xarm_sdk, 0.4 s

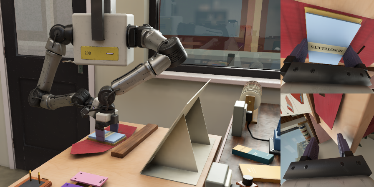R 272 111 868, 7 90 -44, -4 -44 -90, 50. L 459 151 844, 0 0 -100, -95 31 -1, 91. Base. Camera 1654 518 1331, -95 -18 -24, -19 98 1
right.set_servo_cartesian([272.4, 110.8, 867.5, -116.0, 0.2, -4.5])
right.set_gripper_position(454)
left.set_servo_cartesian([458.9, 150.8, 843.7, -179.7, 0.0, -108.2])
left.set_gripper_position(824)
base.move(0.0, 0.0, 0.0)

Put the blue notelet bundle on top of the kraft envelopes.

right.set_servo_cartesian([272.3, 110.8, 867.5, -116.0, 0.2, -4.5])
left.set_servo_cartesian([458.9, 150.8, 844.0, -179.8, 0.0, -108.2])
left.set_gripper_position(850)
